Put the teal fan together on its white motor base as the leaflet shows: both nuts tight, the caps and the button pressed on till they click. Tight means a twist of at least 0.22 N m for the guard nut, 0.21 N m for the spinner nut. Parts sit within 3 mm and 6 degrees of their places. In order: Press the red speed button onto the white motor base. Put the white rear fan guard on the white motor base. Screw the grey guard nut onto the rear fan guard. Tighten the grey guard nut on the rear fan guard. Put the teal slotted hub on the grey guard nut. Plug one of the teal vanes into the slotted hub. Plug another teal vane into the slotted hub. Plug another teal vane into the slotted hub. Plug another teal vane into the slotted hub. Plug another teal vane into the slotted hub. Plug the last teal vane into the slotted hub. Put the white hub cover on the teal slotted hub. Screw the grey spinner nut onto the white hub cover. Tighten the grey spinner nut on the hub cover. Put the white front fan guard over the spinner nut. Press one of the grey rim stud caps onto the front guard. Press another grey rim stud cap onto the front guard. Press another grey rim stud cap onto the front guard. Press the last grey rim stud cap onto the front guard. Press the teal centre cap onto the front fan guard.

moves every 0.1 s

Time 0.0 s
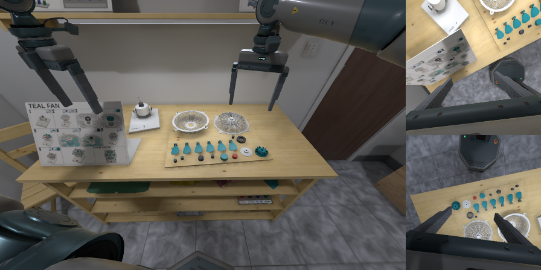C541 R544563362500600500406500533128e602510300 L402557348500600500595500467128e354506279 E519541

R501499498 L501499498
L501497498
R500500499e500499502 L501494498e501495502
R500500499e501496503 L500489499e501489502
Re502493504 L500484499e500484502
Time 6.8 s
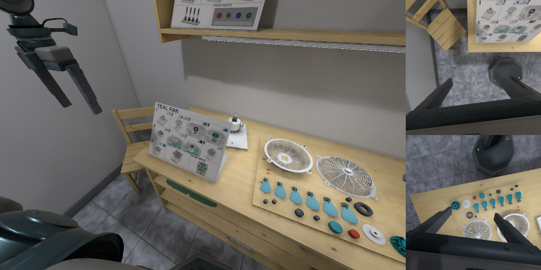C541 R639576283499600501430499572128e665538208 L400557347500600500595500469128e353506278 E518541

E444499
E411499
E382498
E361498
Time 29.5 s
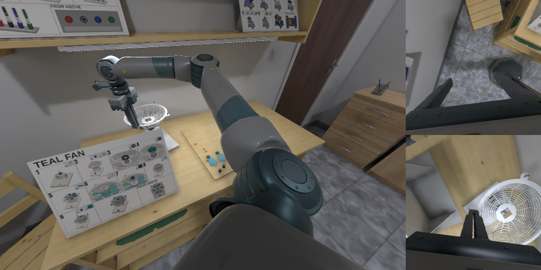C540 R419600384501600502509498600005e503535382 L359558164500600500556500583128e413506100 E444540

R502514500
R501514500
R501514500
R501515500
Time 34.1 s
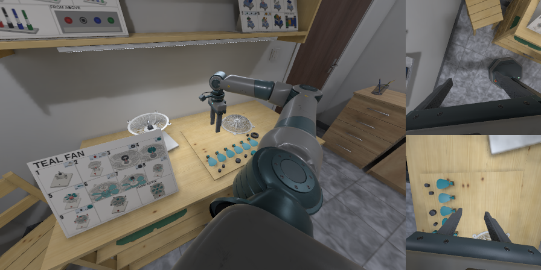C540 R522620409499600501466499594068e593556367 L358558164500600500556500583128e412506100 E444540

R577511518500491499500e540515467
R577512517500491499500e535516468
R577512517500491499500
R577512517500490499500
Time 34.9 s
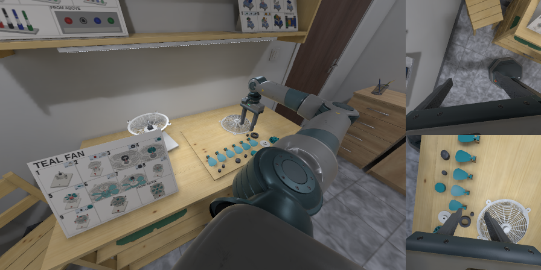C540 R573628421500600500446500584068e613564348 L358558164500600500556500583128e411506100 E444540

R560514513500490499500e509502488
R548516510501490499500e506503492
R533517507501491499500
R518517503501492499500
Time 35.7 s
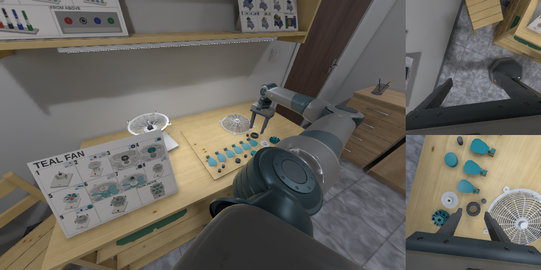C540 R589638425500600500434501575068e615565345 L358558164500600500556500583128e411506100 E444540

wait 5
R500498498
R499498498
hold
hold
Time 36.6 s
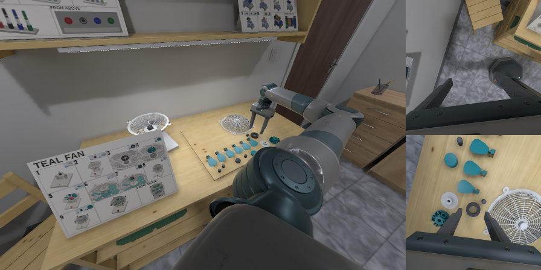C540 R588638425500600500434500575068e616566345 L358558164500600500556500583128e411506100 E444540

hold
R501505499500498500500
R501511499500496500500
R502518499500496500500
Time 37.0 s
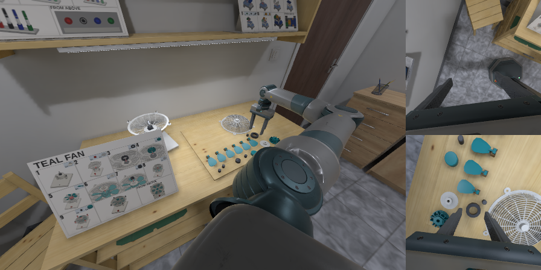C540 R589639425500600500433500574068e615566345 L358558164500600500556500583128e411506100 E444540

R501521499501496500500e500506499
R501520499
R501517499
R500511499
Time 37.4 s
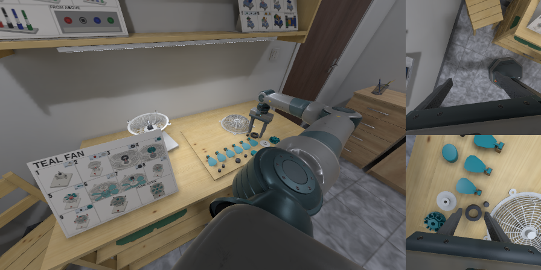C540 R589647425501600500430500572068e615567345 L358558164500600500556500583128e411506100 E444540

R500507499
hold
R500501499500500500460
R501500499500500500460
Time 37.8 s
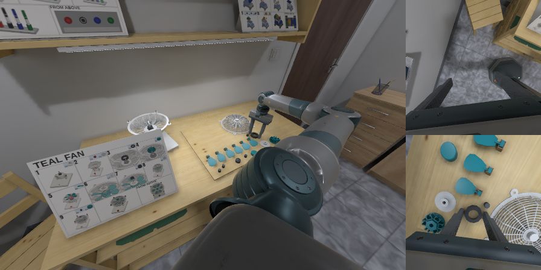C540 R589648425501600500430500572059e615567345 L358558164500600500556500583128e411506100 E444540

R501499499500500500460
R501499499500500500490
R501498499500500500490
R500493499500500500490
R499486499
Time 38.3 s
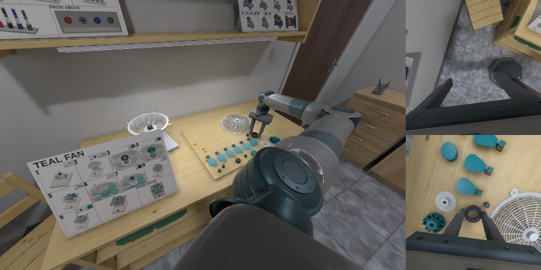C540 R589647425501600500430500571051e615567345 L358558164500600500556500583128e411506100 E444540

R494475499
R487467498e499498502
R471464497500496500500
R456465496500492500500
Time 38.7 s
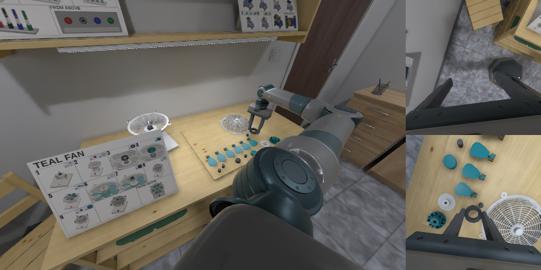C540 R583637424500600501429500570051e615566345 L358558164500600500556500583128e411506100 E444540

R440471496500486500500
R429476495499482500500e479492526
R422479495499480500500
R419480494499479501500
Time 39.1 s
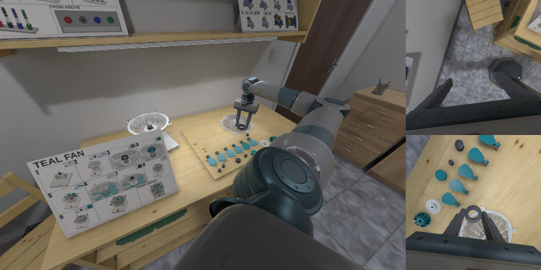C540 R563630423501600500418501557051e609562353 L358557164500600500556500583128e411506100 E444540

R419481494500479501500
R419481493500478501500
R419481494500478501500
R420480494500478500500
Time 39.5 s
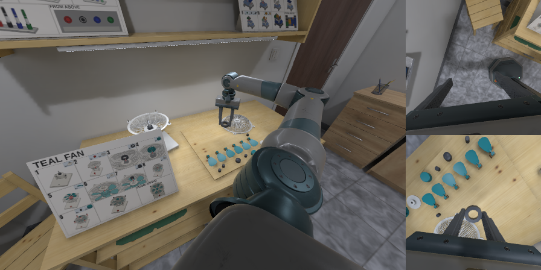C540 R535623422500600501406500535051e598558364 L358557164500600500556500583128e412506100 E444540

R420481494500479500500
R419481494500479500500
R419481494500479501500e442483530
R419481494500478501500e438480529
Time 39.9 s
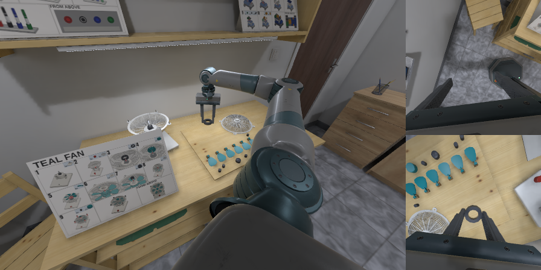C540 R505617420501600500400501507051e580553375 L358557164500600500556500583128e412506100 E444540

R419480494500478501500
R420480494500478500500
R420481494500479500500
R419481495500479500500
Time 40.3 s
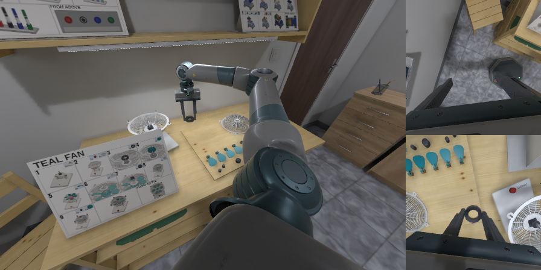C540 R478611418501600500402501482051e558547383 L359558164500600500556500583128e412506100 E444540

R419483494500479501500
R418484494500478501500e422485507
R418486494501478501500e421485502
R419488494501478501500
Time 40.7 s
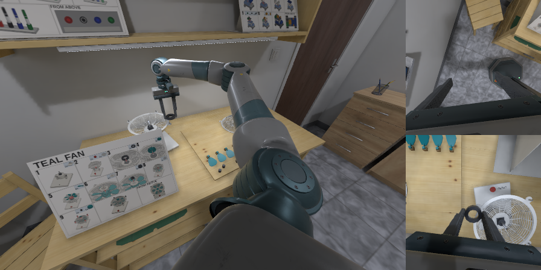C540 R454607417501600499408500461051e533542386 L359558164500600500556500583128e412506100 E444540

R424490495501479501500
R432491495501479501500
R444495496501479501500
R455499497501478501500
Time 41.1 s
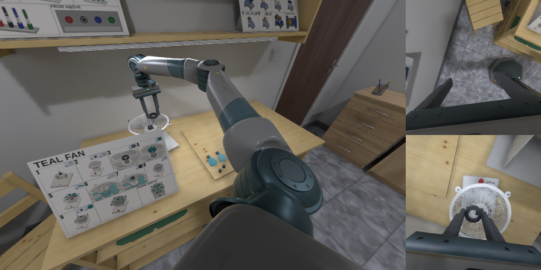C540 R428604415501600500422500437051e509539384 L359558164500600500556500583128e413506100 E444540

R469504498500478500500
R480507499500479500500
R491509499500482500500
R497507500501486501500
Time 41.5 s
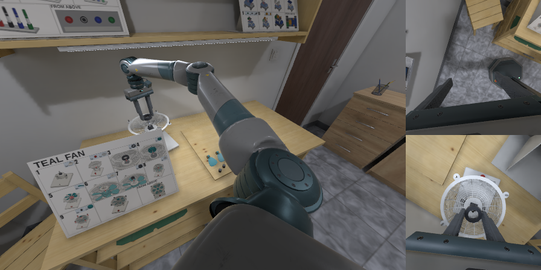C540 R421606415501600500439500421051e500541381 L359558164500600500556500583128e413506100 E444540

R500504500501491501500
R502502500
hold
hold
R501500500
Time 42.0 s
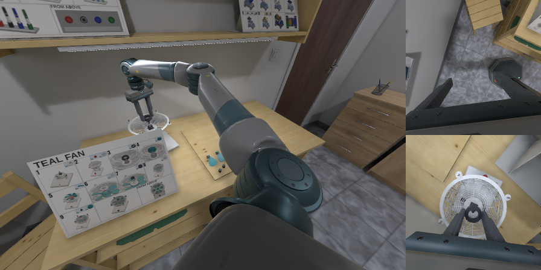C540 R421607415500600501444501417051e500542382 L359558164500600500556500583128e413506100 E444540

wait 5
R502499500
hold
hold
R502501500499500500500
R503503499
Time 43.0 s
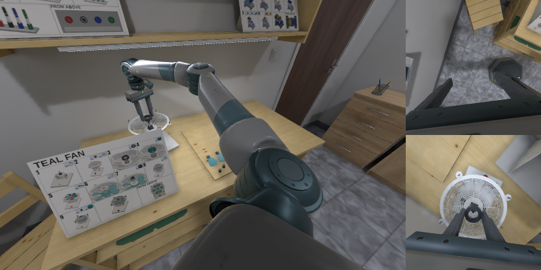C540 R421608415500600501444500417051e500542382 L359558164500600500556500583128e413506100 E444540

R503505499
R502508499
R502511500
R501514500
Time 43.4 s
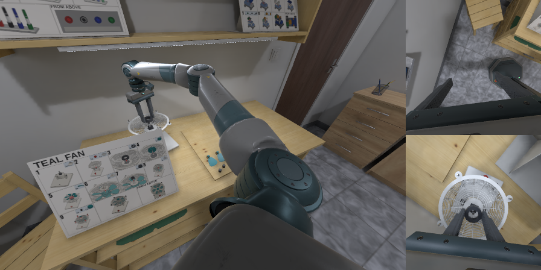C540 R422610415500600500444500417051e500543382 L359558164500600500556500583128e413506100 E444540

R501515500
R501516500
R501516500
R501516500
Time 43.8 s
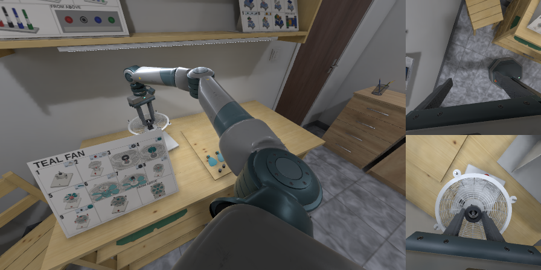C540 R422616415500600500444500417051e500546382 L359558164500600500556500583128e413506100 E444540

R501516499
R502516499
R502513499
R501510500
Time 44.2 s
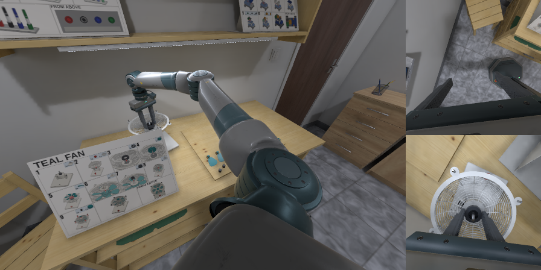C540 R422621415500600500444500417051e501549382 L359558164500600500556500583128e413506100 E444540

R502507500
R502506499
R502502499
hold
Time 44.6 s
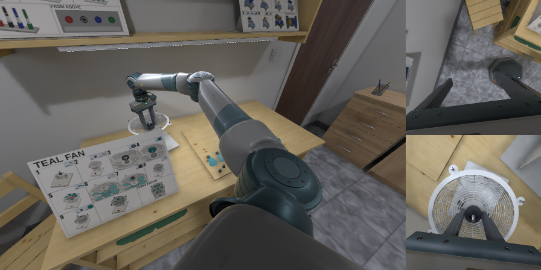C540 R421623415500600500444500417051e501549383 L359558164500600500556500583128e413506100 E444540

hold
hold
R502500499500512499500
R502500499500527499500e494497498
R502501499500545500500
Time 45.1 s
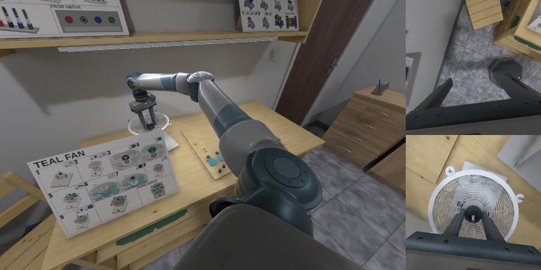C540 R421623415500600500435500424051e500549382 L359558164500600500556500583128e413506100 E444540

R502501499500558500500
R502501499500566500500
R502501499500569500500
R502501499500570500500
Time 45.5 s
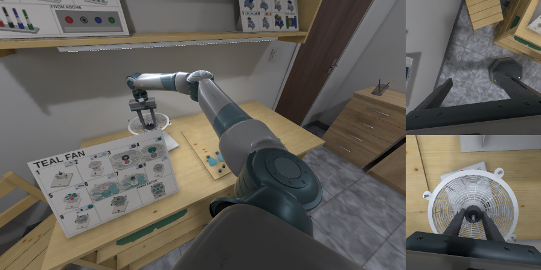C540 R421623415500600500401500484051e500548382 L359558164500600500556500583128e413506100 E444540

R502501499500571500500e494497499
R502501500500571500500
R502501500500571500500
R502501500500571500500
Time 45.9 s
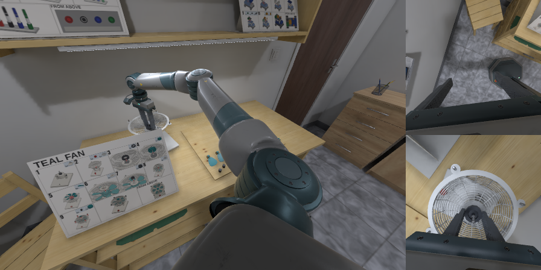C540 R421623415500600500420500561051e500547382 L359558164500600500556500583128e413506100 E444540

R502501500500571500500
R503501500500571500500
R503501500500572500500e495496499
R503501500500572500500
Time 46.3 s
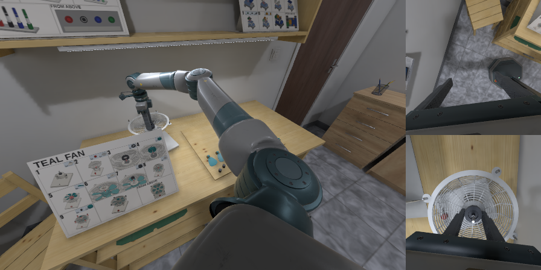C540 R421623415500600500490500599051e499546382 L359558164500600500556500583128e413506100 E444540

R503501500500571499500
R503501500500571499500
R503501500500571499500
R504501500500571500500
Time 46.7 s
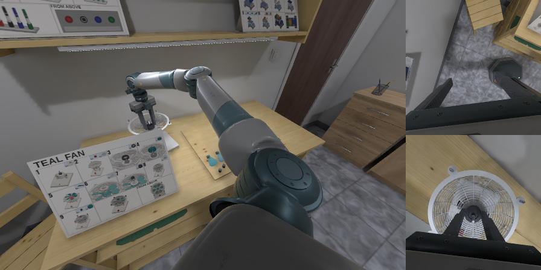C540 R421623415500600500566500576051e499545382 L359557164500600500556500583128e413506100 E444540

R504501500500571499500
R504501499500571499500
R504501499500571499500e496495498
R504501499500571499500
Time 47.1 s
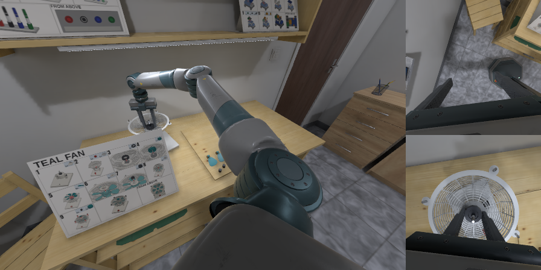C540 R421623416500600500599500514051e499544382 L359558164500600500556500583128e413506100 E444540

R504501499500571499500
R504501499500571499500
R503501499500571499500
R503501499500571499500
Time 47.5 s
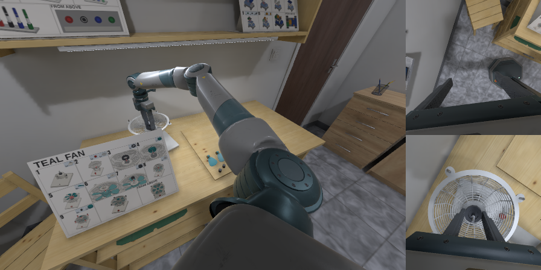C540 R421623416500600500578500438051e499542382 L359558164500600500556500583128e413506100 E444540

R503501498500569499500
R503501499500559499500
R503501499500546499500
R503501499500529499500
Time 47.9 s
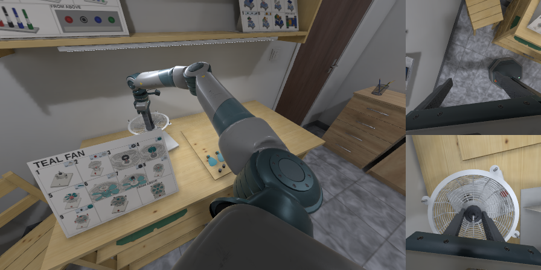C540 R421623415500600500510500400051e499541381 L359558164500600500556500583128e413506100 E444540

hold
hold
hold
hold
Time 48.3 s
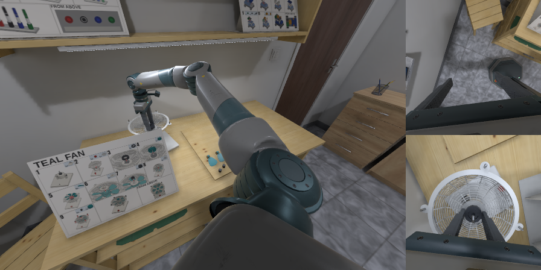C540 R421623415500600500497500400051e499541381 L359558164500600500556500583128e413506100 E444540

R503500499500500499512
hold
hold
hold
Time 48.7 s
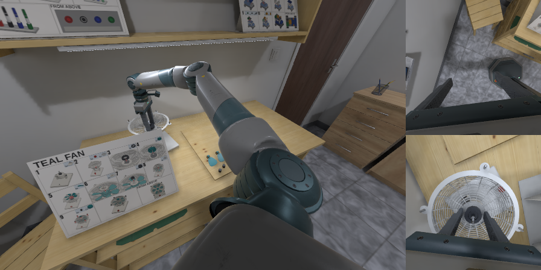C540 R422624415500600500497500400063e499541381 L359557164500600500556500583128e413506100 E444540

R501499500500498500500
R500499500500488500500
R499499500499474500500
R500499500499456500500e495501498
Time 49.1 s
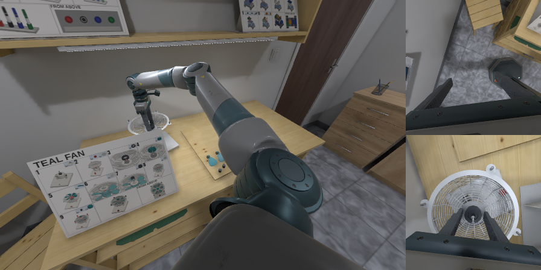C540 R421623415501600500515499401063e498542381 L359557164500600500556500583128e413506100 E444540

R500500500499443501500
R501499500500434501500
R501499500500431501500
R501499500500430500500
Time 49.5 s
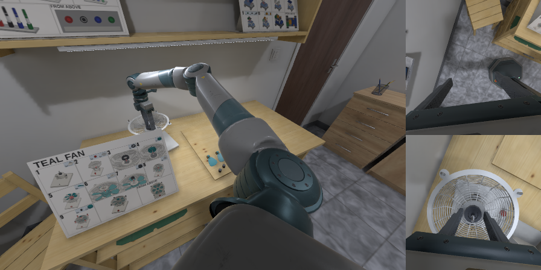C540 R421624415500600500578500437063e498542381 L359558164500600500556500583128e413506100 E444540

R501499500500430500500
R501499500500430500500
R501500500500430500500
R501500500499429500500
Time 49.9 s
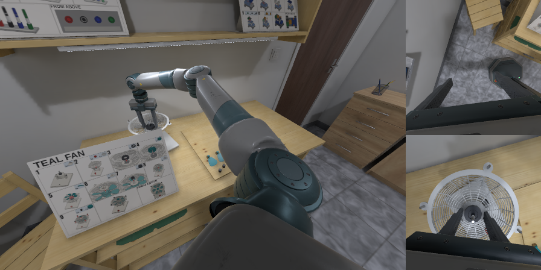C540 R421624415501600500599499514063e499544382 L359558164500600500556500583128e413506100 E444540

R501499500499429500500
R501499500499430501500e497503500
R502499499499430501500
R502499499500430501500
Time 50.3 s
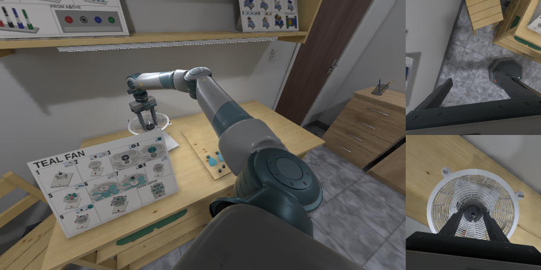C540 R421624415500600499566500575063e499546382 L359558164500600500556500583128e413506100 E444540

R501499499500430500500
R501499500500430500500
R501500500499430500500
R501499500499429500500
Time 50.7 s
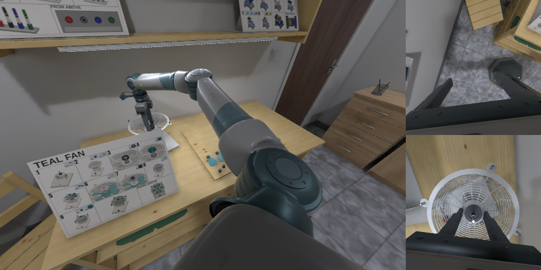C540 R421624415500600500481500598063e499547382 L359558164500600500556500583128e413506100 E444540

R501499500499429500500
R501499500500430501500e498502500
R502499500500430501500
R502499500500430500500
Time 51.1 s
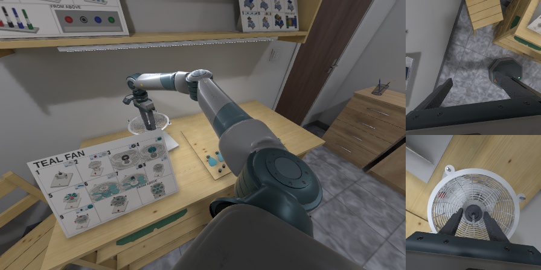C540 R421624415500600500415500553063e500548382 L359558164500600500556500583128e413506100 E444540

R501499499499430500500
R501500499499430500500
R501500499499430500500
R501499500500429500500e497502499
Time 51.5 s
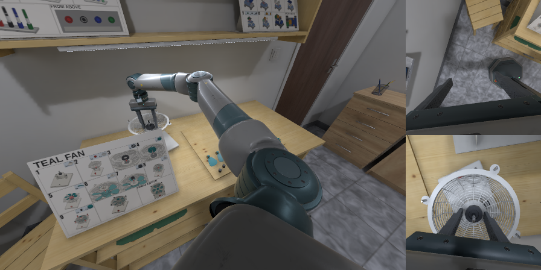C540 R421624415500600499403500475063e500549382 L359558164500600500556500583128e413506100 E444540

R501499500500431500500
R501499500500440500500
R501499500500453500500
R501499500500470500500
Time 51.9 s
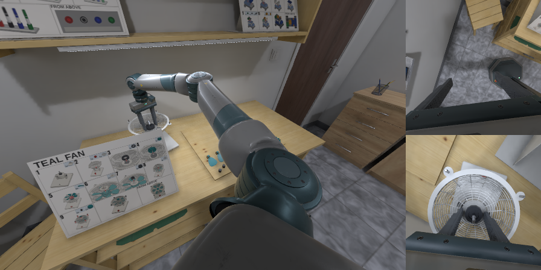C540 R421624415500600500439500421063e499550382 L359558164500600500556500583128e413506100 E444540

R501499500500483500500
hold
hold
hold
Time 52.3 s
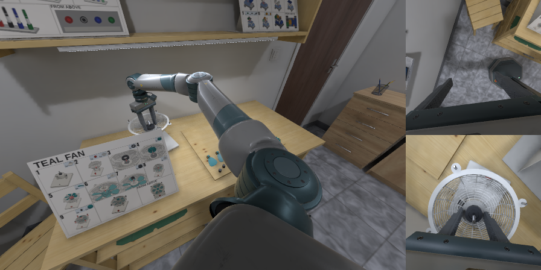C540 R421624415501600500447500415063e499550382 L359558164500600500556500583128e413506100 E444540

R501499499500500500460
R501499499500500500460
R502499500500500500460
R502499500500500500490
R502499500500502500490
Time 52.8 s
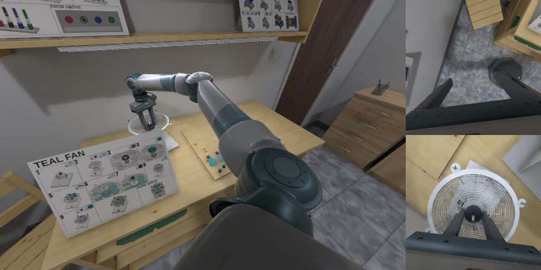C540 R421624415501600500448500415051e499550382 L359558164500600500556500583128e413506100 E444540

R502499500500513500490
R502499500500527500500
R502499500500544500500
R502499500501558500500e497497499
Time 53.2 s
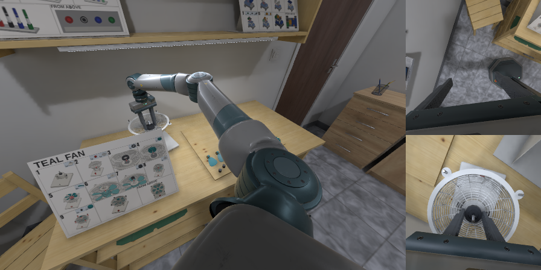C540 R421624415500600499428500431051e500550382 L359558164500600500556500583128e413506100 E444540

R502499500501566500500
R502499500501570500500
R502499500501571500500
R502499500501571500500
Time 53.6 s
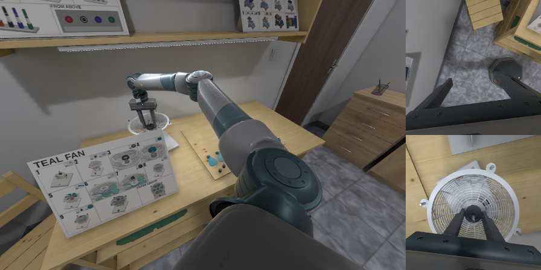C540 R421624415500600499400500501051e500549382 L359558164500600500556500583128e413506100 E444540

R502499500501571499500e495496498
R502499500501571499500
R502499500501571499500
R502499500501571499500
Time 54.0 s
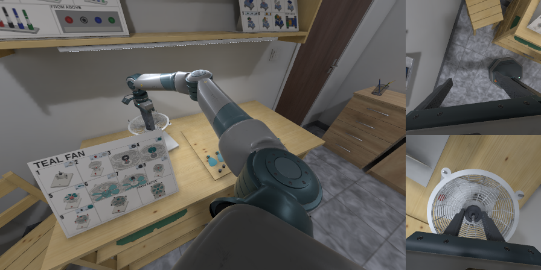C540 R421624415500600500433500574051e500548382 L359558164500600500556500583128e413506100 E444540

R503499500500571499500
R503499500500571499500
R503499500500571499500e494496498
R503499500500571499500
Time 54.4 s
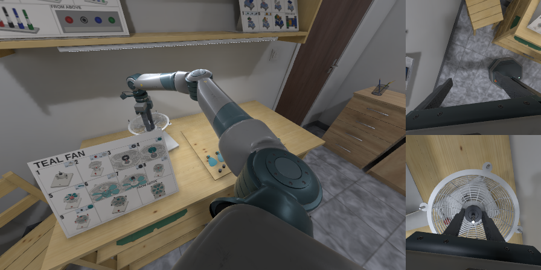C540 R421624415500600499508501600051e500547382 L359558164500600500556500583128e413506100 E444540

R503499500500571499500
R503499500500571499500
R503499500500571499500
R503499500500572499500
